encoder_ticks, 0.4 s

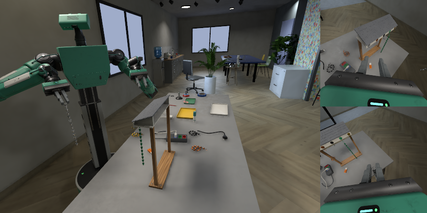R joints 50 56 -50 137 36 -79 -125, 556 -214 1198, 77 17 -62, 21 -98 0, 13. L joints 26 31 -16 138 -153 96 28, 551 220 1201, 77 -17 -61, -21 -98 0, 32. Torso joints 794. Base. Camera 1451 -238 1433, -79 51 -35, 56 83 -5
2619,2688,1483,3601,2457,1148,628,13,2346,2403,1861,3613,312,3142,2362,32,794,0,0,2048

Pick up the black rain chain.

2619,2689,1484,3601,2458,1150,628,7,2347,2403,1860,3613,311,3142,2363,32,794,-1,67,1994
